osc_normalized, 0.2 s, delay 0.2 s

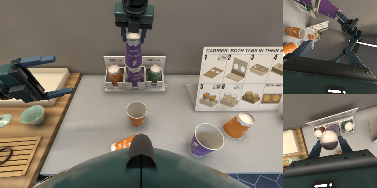R 582 29 323, 41 9 -91, 1 -100 -9, 55. L 405 240 292, 30 -95 0, 0 1 100, 110. Base. Head 0 49. Camera 108 0 553, 66 0 -75, 0 -100 0

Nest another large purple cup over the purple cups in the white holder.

[0.003, 0.000, -0.006, -0.012, 0.002, -0.006, 0.02, 0.000, 0.000, 0.000, 0.000, 0.000, 0.000, -1.00, 0.000, 0.000, 0.000, 0.000, 0.000]
